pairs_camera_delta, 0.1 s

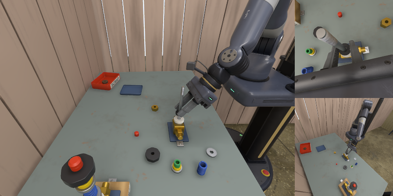R 116 43 523, -61 68 40, -8 -56 82, 28. Base. Camera 444, -3 -83 -56

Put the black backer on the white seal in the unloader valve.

position x=+1 y=+17 z=+11 grip=-27 | base forward=+0 left=+0 turn_left=+0.0
